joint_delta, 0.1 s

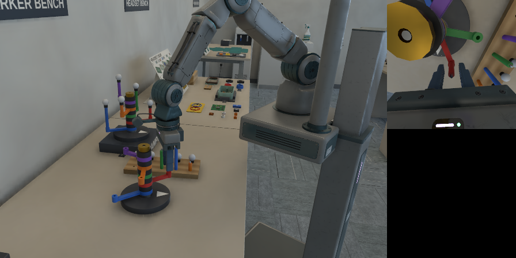R joints -61 49 16 94 -18 39 29, 230 523 101, 0 -1 -100, 84 -55 0, 30. Torso joints 603. Base. Camera -361 1142 563, 58 -72 -37, -77 -63 3

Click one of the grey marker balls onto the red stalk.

R507470501546501484502500 B500500500
